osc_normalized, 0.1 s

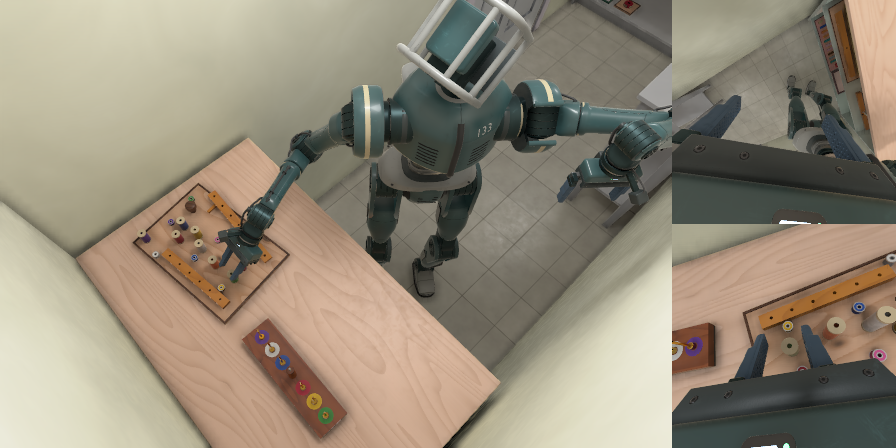R 297 -614 98, 44 -54 -72, -78 -63 0, 46. L 289 279 455, 0 0 -100, 0 -100 0, 110. Base. Camera 828 -302 1421, -45 0 -89, 3 100 -1

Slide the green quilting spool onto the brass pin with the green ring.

[0.000, 0.002, 0.001, 0.000, 0.000, 0.000, 0.16, 0.000, 0.000, 0.000, 0.000, 0.000, 0.000, -1.00, 0.000, 0.000, 0.000]
